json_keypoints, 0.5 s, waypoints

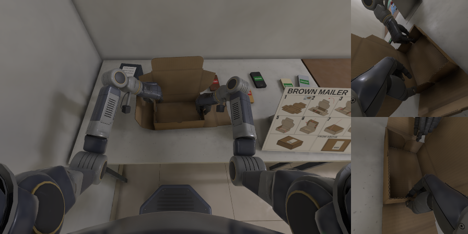R 505 -130 31, -13 0 -99, 46 88 -6, 0, tips 10 39 124, 17 49 124, 7 45 62, -10 43 55, -21 42 49. L 536 97 92, 28 0 -96, -8 100 -3, 12, tips 15 -28 124, 15 -66 126, 6 -43 75, -10 -40 66, -22 -39 59. Base. Head 0 59. Camera 98 0 682, 51 0 -86, 0 -100 0
{"right": {"points": [520.3, -129.7, 150.4, 500.0, -138.9, 32.1, 509.3, -121.2, 30.8], "thumb": [10.4, 39.2, 123.6], "index": [17.1, 49.0, 124.1], "middle": [6.5, 45.3, 62.4], "ring": [-9.9, 43.0, 55.5], "little": [-21.3, 41.8, 49.2]}, "left": {"points": [502.3, 97.4, 207.6, 534.5, 112.9, 91.9, 537.0, 81.0, 92.8], "thumb": [15.2, -27.7, 124.3], "index": [15.0, -66.0, 125.7], "middle": [6.3, -43.5, 74.6], "ring": [-9.7, -40.1, 66.2], "little": [-21.6, -39.4, 59.3]}, "base": [0.0, 0.0, 0.000], "head": [-0.001, 1.033]}

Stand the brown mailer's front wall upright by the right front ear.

{"right": {"points": [522.8, -129.3, 141.1, 499.5, -138.8, 23.4, 508.6, -121.1, 21.8], "thumb": [18.0, 60.8, 114.7], "index": [20.9, 30.9, 115.0], "middle": [6.5, 44.5, 63.2], "ring": [-10.1, 43.2, 55.5], "little": [-21.2, 42.2, 50.4]}, "left": {"points": [494.4, 153.5, 265.1, 522.0, 141.9, 147.8, 529.6, 112.0, 156.9], "thumb": [14.8, -28.1, 124.3], "index": [15.5, -65.9, 125.7], "middle": [6.3, -43.2, 74.7], "ring": [-9.8, -40.0, 66.0], "little": [-20.9, -39.7, 59.3]}, "base": [-0.3, 0.2, 0.000], "head": [0.000, 1.033]}
